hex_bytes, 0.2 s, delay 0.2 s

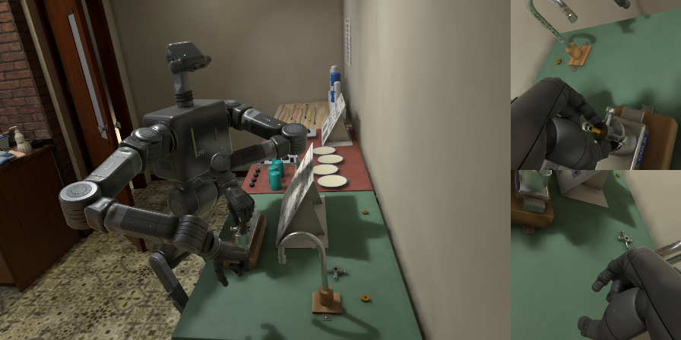R -129 615 791, 0 100 0, 74 0 67, 22, tips 15 21 124, 15 72 125, 6 44 75, -10 40 66, -21 39 59. L -118 612 1054, 0 100 0, -60 0 80, 9, tips 15 -30 124, 15 -64 126, 7 -45 64, -10 -43 57, -22 -41 52. Base. Camera 747, -4 36 93, 99 11 0

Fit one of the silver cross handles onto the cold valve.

800800800800800800C6A800800800800800800800800800800800800800800800800800800800800800D6780882C8027FF7D6802800800800800800800800800800800800800
